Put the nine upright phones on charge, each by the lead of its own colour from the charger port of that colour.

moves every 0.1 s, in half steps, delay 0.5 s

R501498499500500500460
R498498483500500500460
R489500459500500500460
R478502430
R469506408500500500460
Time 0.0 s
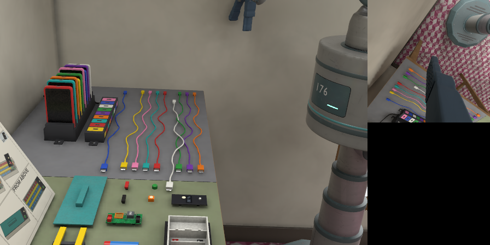C524 R559572630500600500540500409090e602435587

R464506397500500500473
R463506393
R464506391
R465506393
R463506393
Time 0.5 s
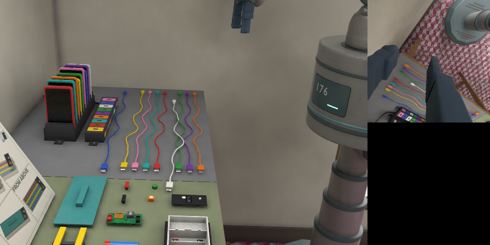C524 R555574618501600500540500408050e599434581

R463506393497500503500
R464506391
R464506391
R463506393499500501500
R463508393
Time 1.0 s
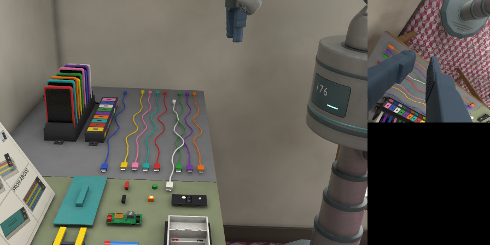C524 R546575593501600501540500408023e595433571

R463508393
R461506391
R461506391
R461506391
R464506391
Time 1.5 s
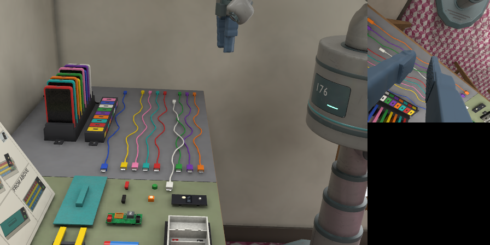C524 R537578566501600501540501408023e589434558

R464506391
R463506393
R463506393
R461506394
R462506395499500501500
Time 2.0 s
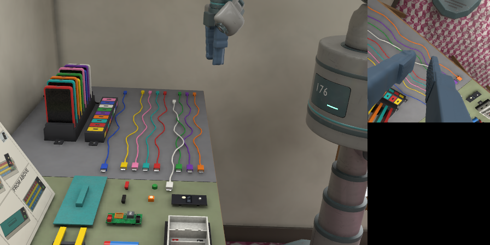C524 R527580538501600501540501408023e582437544

R466506405
R473506418
R479504440
R486500458
R492498477
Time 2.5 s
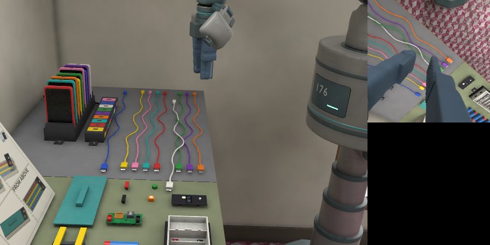C524 R518582511500600501540500408023e576444530

R497498491
hold
hold
hold
hold
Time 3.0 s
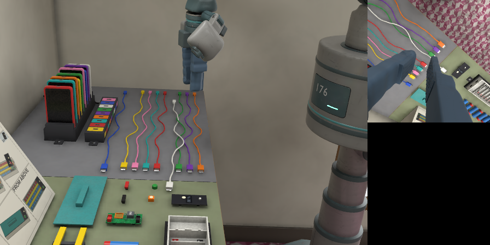C524 R512584493500600501540500408023e572450519

hold
R504496502
R504494502
hold
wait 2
B504500495
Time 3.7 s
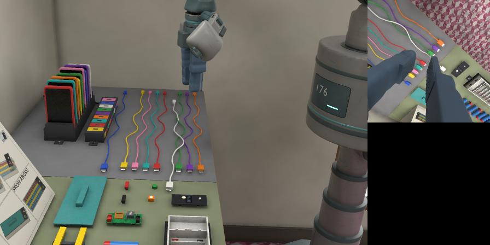C524 R511584493500600500540500408023e572451519

B513498483
B526496466
B538494450
B548493438
B553492431
B554491429
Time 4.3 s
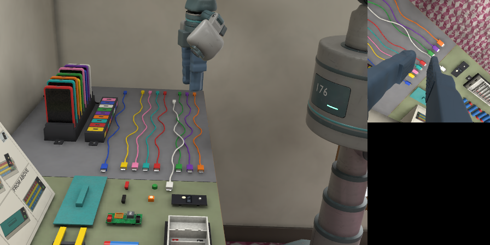C524 R511583494500600500539500408023e570450520

R506496503 B551491432
B545493440
B536495452
B524497468
B511498486
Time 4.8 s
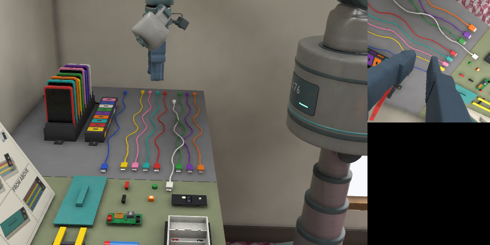C524 R480584517500600500520500402023e542450532

hold
hold
hold
hold
hold
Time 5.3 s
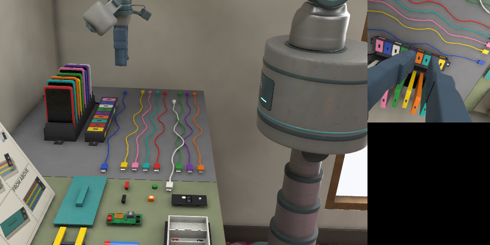C524 R458584542500600500503500400023e525450544

hold
hold
R515508475492512494500
R529518446482526484500
R541530421474538478500
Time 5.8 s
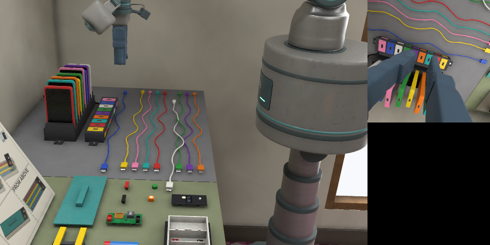C524 R458583542500600500503500400023e525450544

R547532410470544474500
R553536401466546472500
R551534400466548472500
R550534398466548472500
R550532398466548472500
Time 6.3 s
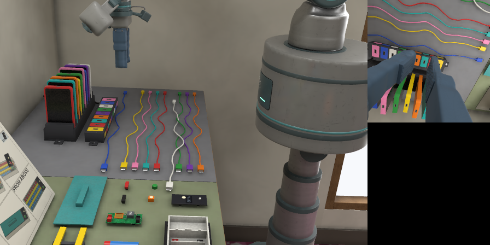C524 R462586535507599492491493401023e522453543

R550534398466548472500
R549534400466550472500
R547532401464550471500
R547532401464548471500
R546532400463548472500
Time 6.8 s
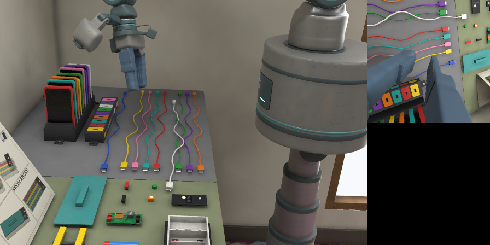C524 R473594513520591463452476416023e517459541

R544534404466550472500
R540540414468546475500
R536546425472538479500
R530550436478530482500
R526552446482524487500
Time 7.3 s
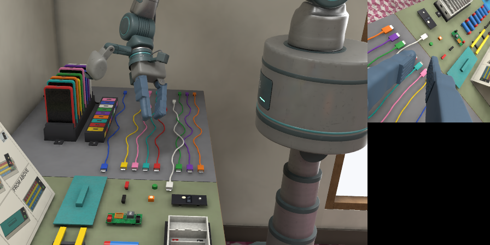C524 R485603487518569430416474452023e510471537

R521544458485520490500
R518534469490516493500
R510518485
R504506496499502499500
R503498503
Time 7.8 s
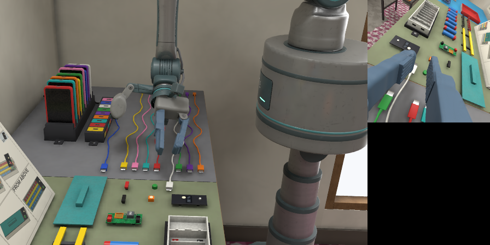C524 R495616464500546411401488493023e502494523

hold
hold
hold
R497512503
R491526505497502500500
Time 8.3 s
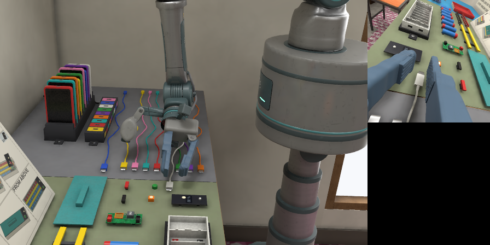C524 R497623459494541409400492503023e501501519

R491528505
R497520506
R500512503
R503514503
R501514501
R501512501
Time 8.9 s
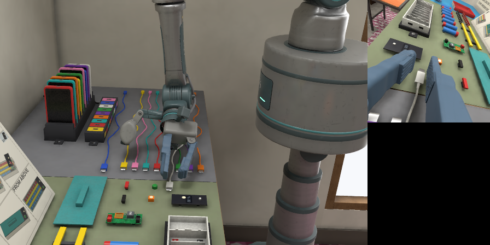C524 R496626459494540409400493503023e500506519

R501506501
hold
hold
R503498503501500501497
R503492506
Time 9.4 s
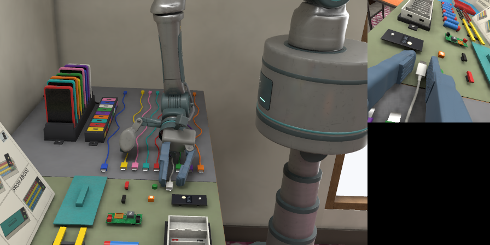C524 R496630460494540408400492504023e500510520

R503494506501502501500
R503500506501502501500
R503504503
hold
hold
R503500503500500500480
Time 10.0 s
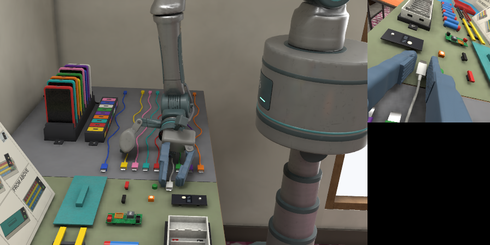C524 R496630460494540408400493504020e500509520

hold
hold
hold
hold
hold
hold
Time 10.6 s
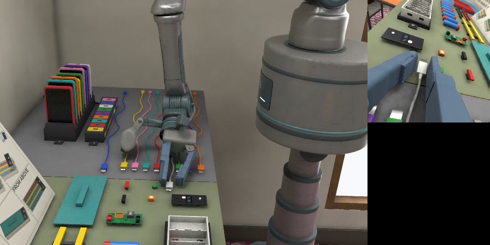C524 R496630461493540409400492505020e500510520

hold
R503500503501500501510
R503500503501500501507
hold
hold
R504500502501500499500
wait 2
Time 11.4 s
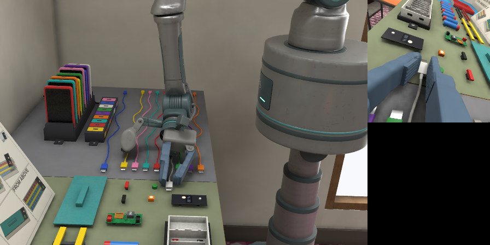C524 R496630461492540409400491505021e500510520

hold
hold
R503500503500498500490
R503500503500498500490
R503500503500500500479
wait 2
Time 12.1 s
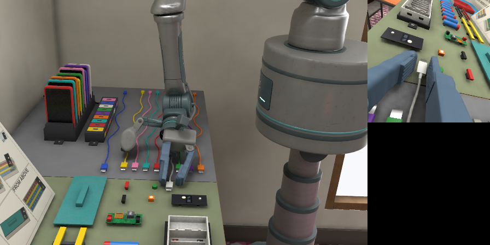C524 R496630461492540409400492505021e500510520

R501500501
hold
hold
R501474501
R500446506503500500500
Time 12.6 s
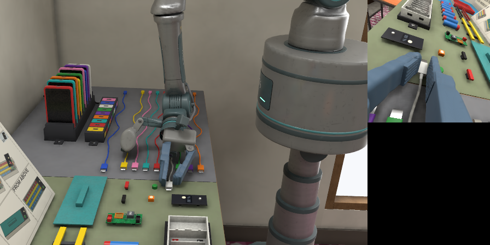C524 R496630461493540409400492505014e500510520

R488434522511500500500
R477442543523498501500
R460456568538498500500
R448468587548498499500
R442474599554498499500
R439476601557498499500
R439474601558498501500
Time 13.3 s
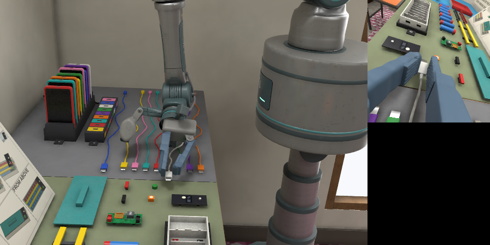C524 R494621463492545411400492505014e502495523

R440474600558498501500
R443476591552500500500
R446480580548500502500
R449484572544500503500
R444488566542500501500
